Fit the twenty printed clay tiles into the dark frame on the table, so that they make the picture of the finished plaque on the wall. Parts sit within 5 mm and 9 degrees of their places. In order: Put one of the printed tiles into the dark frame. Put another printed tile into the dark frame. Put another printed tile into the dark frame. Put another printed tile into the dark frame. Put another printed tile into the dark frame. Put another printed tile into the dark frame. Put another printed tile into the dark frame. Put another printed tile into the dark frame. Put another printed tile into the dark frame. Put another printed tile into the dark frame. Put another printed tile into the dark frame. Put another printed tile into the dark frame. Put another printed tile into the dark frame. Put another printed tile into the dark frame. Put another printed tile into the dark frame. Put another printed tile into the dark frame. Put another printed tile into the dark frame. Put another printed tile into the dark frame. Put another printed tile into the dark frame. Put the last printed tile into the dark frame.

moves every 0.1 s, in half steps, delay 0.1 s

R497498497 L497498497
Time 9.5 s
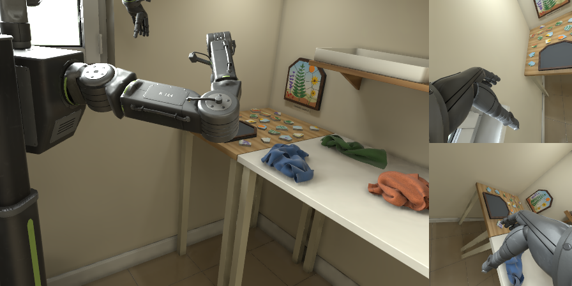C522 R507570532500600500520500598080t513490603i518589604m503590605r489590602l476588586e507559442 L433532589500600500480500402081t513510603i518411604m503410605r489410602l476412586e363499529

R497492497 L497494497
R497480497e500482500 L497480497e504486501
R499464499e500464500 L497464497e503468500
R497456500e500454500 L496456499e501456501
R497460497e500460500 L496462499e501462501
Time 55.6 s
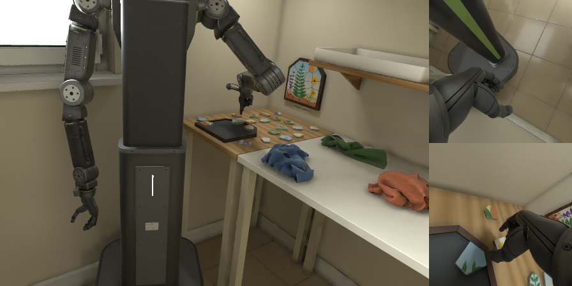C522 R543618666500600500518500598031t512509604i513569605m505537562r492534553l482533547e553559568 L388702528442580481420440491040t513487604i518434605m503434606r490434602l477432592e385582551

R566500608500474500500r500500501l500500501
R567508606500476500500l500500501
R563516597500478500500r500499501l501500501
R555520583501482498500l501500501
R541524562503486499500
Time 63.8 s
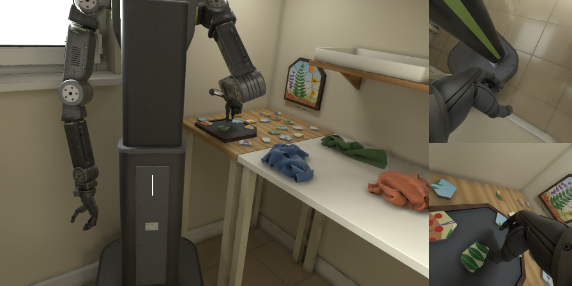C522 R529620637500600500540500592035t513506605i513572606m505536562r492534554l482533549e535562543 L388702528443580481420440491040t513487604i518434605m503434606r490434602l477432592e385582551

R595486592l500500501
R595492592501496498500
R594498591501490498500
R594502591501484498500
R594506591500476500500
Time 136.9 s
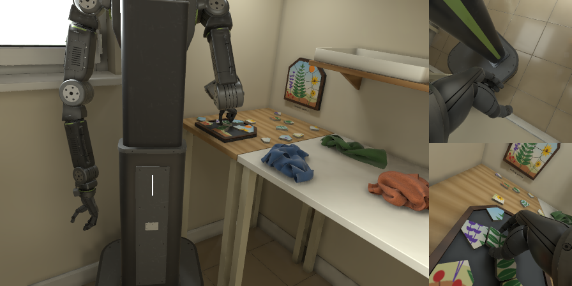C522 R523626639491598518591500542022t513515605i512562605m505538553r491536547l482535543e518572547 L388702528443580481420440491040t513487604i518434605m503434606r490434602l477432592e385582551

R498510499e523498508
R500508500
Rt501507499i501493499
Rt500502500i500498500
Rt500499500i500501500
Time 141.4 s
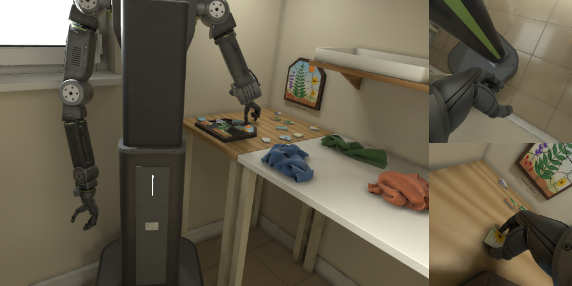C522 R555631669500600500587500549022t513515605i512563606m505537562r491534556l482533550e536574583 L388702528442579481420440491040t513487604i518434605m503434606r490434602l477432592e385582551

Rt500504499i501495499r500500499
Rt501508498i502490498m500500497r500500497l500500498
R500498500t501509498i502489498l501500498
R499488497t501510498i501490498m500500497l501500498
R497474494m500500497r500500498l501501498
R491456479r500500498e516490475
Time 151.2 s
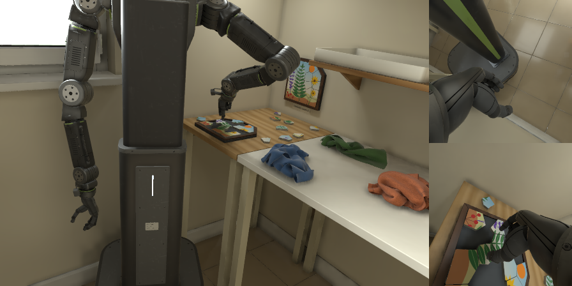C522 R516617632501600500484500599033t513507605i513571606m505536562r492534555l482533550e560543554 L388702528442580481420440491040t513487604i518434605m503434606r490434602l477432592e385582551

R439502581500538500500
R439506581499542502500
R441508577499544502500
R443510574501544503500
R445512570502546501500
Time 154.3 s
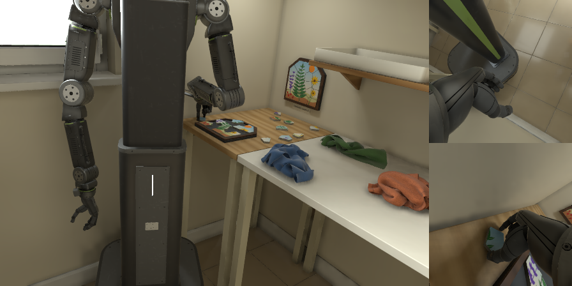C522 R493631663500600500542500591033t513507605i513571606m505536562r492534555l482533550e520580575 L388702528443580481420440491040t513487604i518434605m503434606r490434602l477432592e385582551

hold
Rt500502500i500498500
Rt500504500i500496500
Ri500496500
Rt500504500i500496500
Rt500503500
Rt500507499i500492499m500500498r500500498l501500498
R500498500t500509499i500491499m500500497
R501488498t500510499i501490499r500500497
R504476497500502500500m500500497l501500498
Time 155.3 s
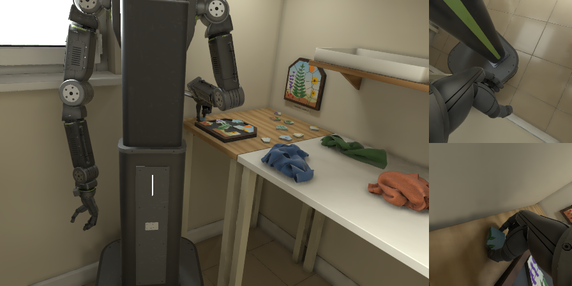C522 R493631663500600500542500591029t513510605i512567605m505536560r492534554l482533548e520580575 L388702528443580481420440491040t513487604i518434605m503434606r490434602l477432592e385582551

R517456494500508500500i501490499r500500498
R535442487500516500500m500500497r500500498l500500498e496500479
R563436478500526500500e488498464
R585442470498538499500t501510499m500500497r500500498l500500498
R603454463498544499500
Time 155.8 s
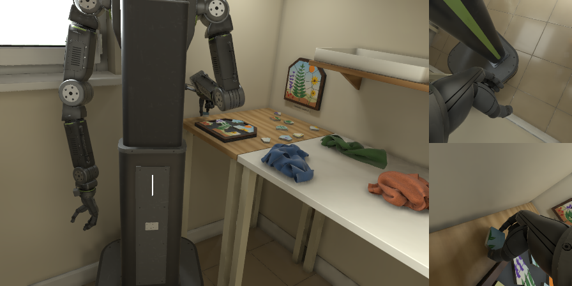C522 R497624662500600500547500588028t512510605i513567605m505536556r492533551l483533546e520580572 L388702528443580481420440491040t513487604i518434605m503434606r490434602l477432592e385582551

R611468461499548497500r500501498l500501498e474498456
R614482460501550498500m500501499e458500456
R614494460499550497500e450502463
R613504457499550497500t500510499m500501499r499501499l500501499e463500475
R612512459499548497500
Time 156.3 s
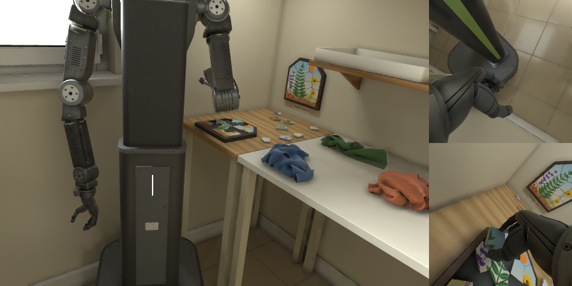C522 R520616654499600500574500567029t513511605i513567605m505537553r492534548l482534543e515579563 L388702528442580481420440491040t513487604i518434605m503434606r490434602l477432592e385582551

R605522462499546497500
R594530467499540497500e505498496
R569536474498532499500r500501499l500501500e505498498
R546536482500522500500
R525526491
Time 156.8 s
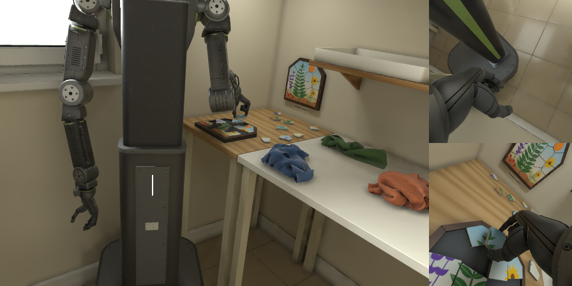C522 R541620646500600500591500542029t513511605i513567605m505538553r491535547l482535543e513579561 L388702528442580481420440491040t513487604i518434605m503434606r490434602l477432592e385582551

R511514497
hold
hold
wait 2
R497504501499500497500
R496510503
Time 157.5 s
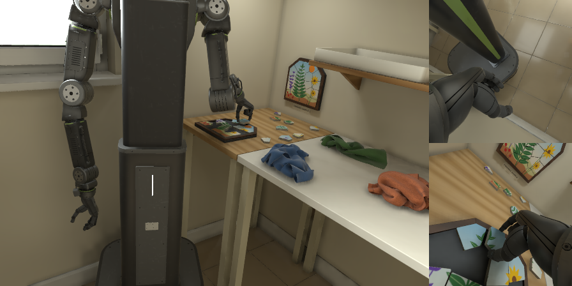C522 R544624645500600500593500537029t513511605i513567605m505538553r491536547l482535543e513579561 L388702528442580481420440491040t513487604i518434605m503434606r490434602l477432592e385582551

R496514503500500496500
R499514502499500497500
R500512500
R501508498
R501506498
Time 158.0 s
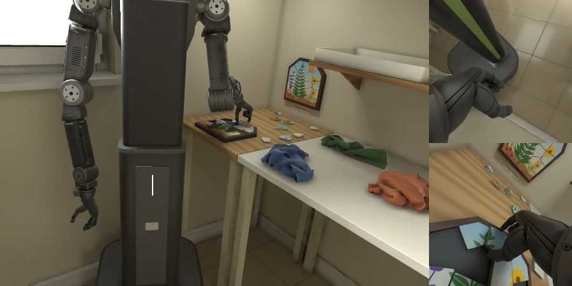C522 R543626646502600500593499537029t513511605i513567605m505538553r491536547l482535543e512579562 L388702528443580481420440491040t513487604i518434605m503434606r490434602l477432592e385582551

hold
R502502501
Rt500507499i501493499
Rt500502500i500498500
Rt500499500i500501500
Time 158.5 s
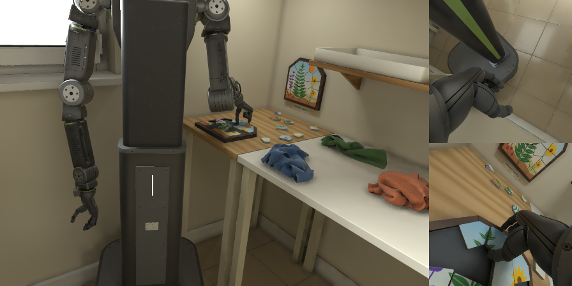C522 R544627646502600499593499537029t513511605i513567605m505538553r491536547l482535543e512579562 L388702528442580481420440491040t513487604i518434605m503434606r490434602l477432592e385582551

Rt500499500i500501500
Rt500498500i500502500
hold
R500498500
R501486503502498501500m500499504r500498502l500499501
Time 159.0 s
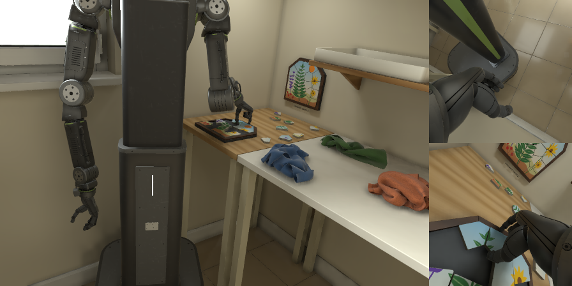C522 R544627646502600499593499537033t512508605i513570605m505538553r491536547l482535543e512579562 L388702528442580481420440491040t513487604i518434605m503434606r490434602l477432592e385582551

R508474507503496502500m500500505r500498505l501498504
R522460522507494504500t500501500m500500505r500499504l501498505
R540452536512490507500t500503500i500497500m500500506r500500506l501499506e548494513
R562456557517486510500t500504500i500496500e576486524
R582462575523482513500t501509499i501492499m500499500r500500501l500500501e588482535
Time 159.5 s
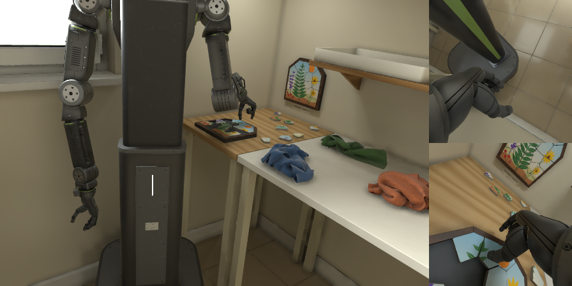C522 R548621650499600504591499540030t512509605i513568605m505537561r492534554l482533549e516579563 L388702528443580481420440491040t513487604i518434605m503434606r490434602l477432592e385582551

R594474586523482513500t500501500i500499500m500500501r500500501l500500501e585482552
R599484594519484511500t500499500i500502500e576482565
R601492595514490508500e568482579
R600498597510494503500e560478593
R600506597
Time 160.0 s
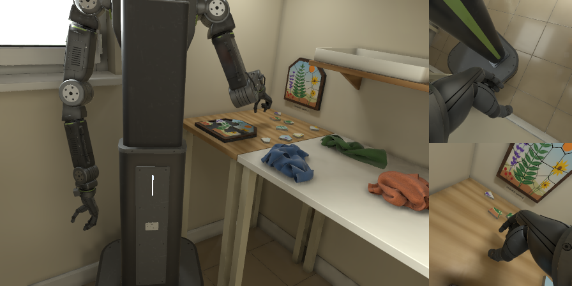C522 R567617668490598516586501550027t513512604i513567605m505537562r492534555l482533550e533575574 L388702528442579481420440491040t513487604i518434605m503434606r490434602l477432592e385582551

R597512593
R589518586
R577522575
R560524556
R540524538
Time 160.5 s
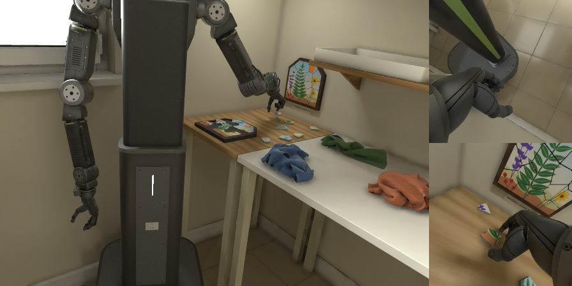C522 R586620687489598517586500551028t513511604i513567605m505537562r492534555l482533550e542570595 L388702528442579481420440491040t513487604i518434605m503434606r490434602l477432592e385582551

R523516520
hold
hold
hold
hold
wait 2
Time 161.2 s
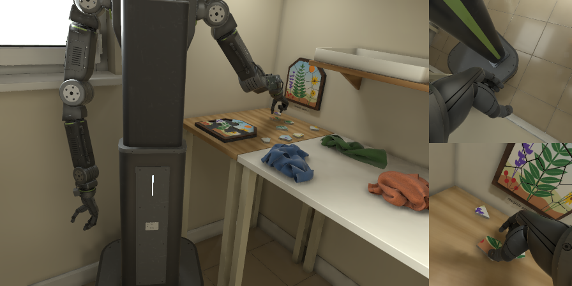C522 R590623691490598518586499551028t513511604i513567605m505537562r492534555l482533550e543567604 L388702528442579481420440491040t513487604i518434605m503434606r490434602l477432592e385582551

R496498500
hold
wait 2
R497512496
R498526495501502503500
R497536494
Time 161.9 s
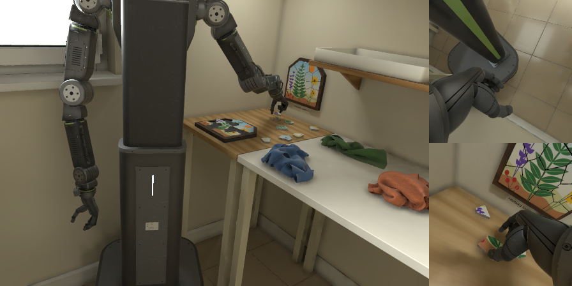C522 R590624690490598518586500551028t513511604i513567605m505537562r492534555l482533550e542567604 L388702528442579481420440491040t513487604i518434605m503434606r490434602l477432592e385582551

R497536496
R497528498500500500500
R498520499
hold
hold
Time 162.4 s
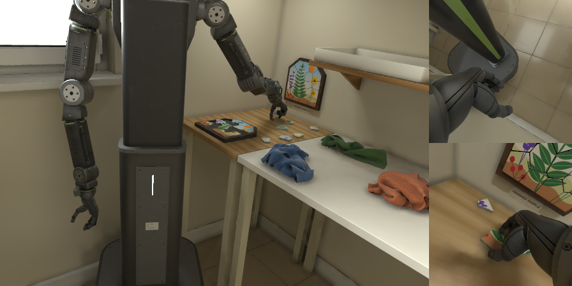C522 R590630690489598518586500550028t513511604i513567605m505537562r492534555l482533550e541567606 L388702528442579481420440491040t513487604i518434605m503434606r490434602l477432592e385582551

R498500499
Rt500503500i500497500
Rt500505500i500495500
Rt500505500i500495500
Rt499500500i500499500
Rt500504500i500496500m500500499l500500499
Rt501509499i501491499m500500497r500500497l500500498
R498496499
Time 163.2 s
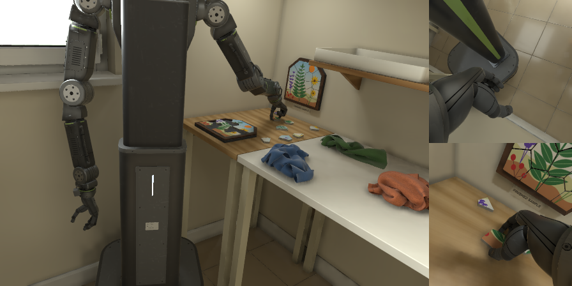C522 R590631690489598518586500550024t512514605i513564605m505537562r492534555l482533550e541567606 L388702528442579481420440491040t513487604i518434605m503434606r490434602l477432592e385582551

R497488496t501510498i501490498m500500497l501500498
R492476493m500500497r500500498l501500498
R479460484r500500498
R462450470m500500497r500500498l500500498
R439446453
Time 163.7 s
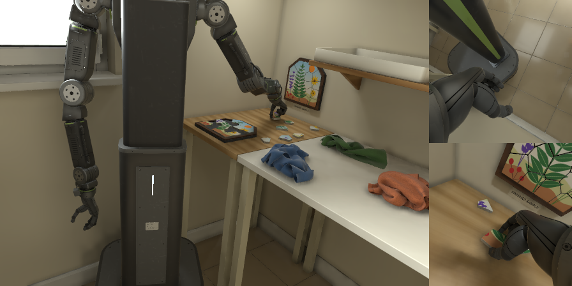C522 R589628689489598518587500550022t513515604i513563605m505537557r492534552l483533547e541568603 L388702528442579481420440491040t513487604i518434605m503434606r490434602l477432592e385582551

R419448437m500500498r500500498l500500498
R404456426m500500498r500500498
R396466419e466526396
R393474417m500501498r500501498l500501499
R393480417
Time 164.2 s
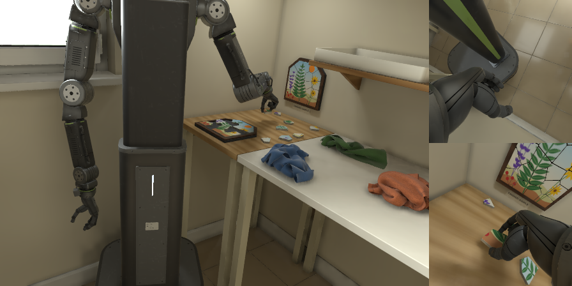C522 R573619677490598518587500550022t513515604i513563605m505537554r492534549l482533545e536574584 L388702528442579481420440491040t513487604i518434605m503434606r490434602l477432592e385582551

R393486417
R393490417499498502500
R393494417499496502500t500510499r500501499l500501499e448500409
R393496417499494502500e469484407
R391500417499492502500e494470408
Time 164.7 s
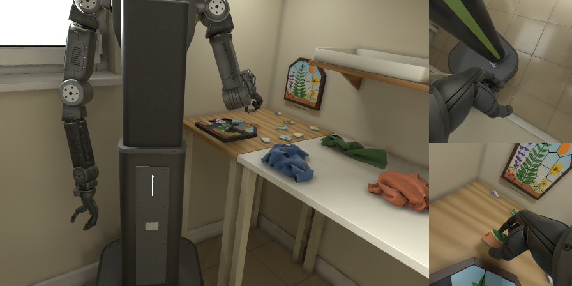C522 R551616660490598518586500551023t513515604i513563605m505538553r492535547l482534543e525577565 L388702528442580481420440491040t513487604i518434605m503434606r490434602l477432592e385582551

R391504417499488502500e507460410
R393508417499484502500e517454416
R392510419499482502500e505456421
R392514419499480502500e506454428
R393518420499478502500e504456436
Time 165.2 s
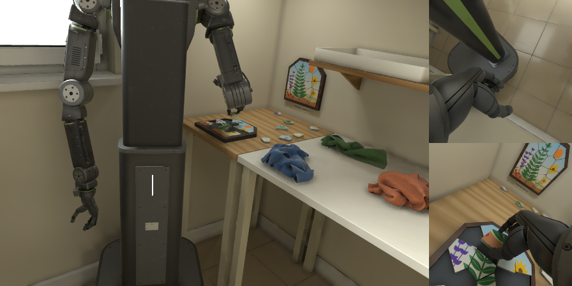C522 R529616643489598517582499558023t512515605i513563605m505538553r492535547l482535543e524570547 L388702528442580481420440491040t513487604i518434605m503434606r490434602l477432592e385582551

R402522425499476502500e507460447
R413526434499478502500e507466458
R434530450499482502500e511476476
R454530468499488502500e510486487
R473522483501492503500
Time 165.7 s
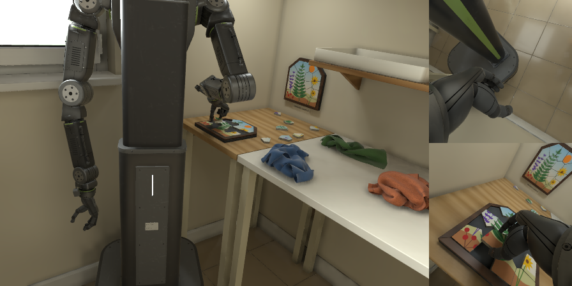C522 R510620629486598515572500569023t512515605i513563605m505538553r492535547l482535543e525562536 L388702528443580481420440491040t513487604i518434605m503434606r490434602l477432592e385582551

hold
hold
hold
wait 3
R502500501
R503502502
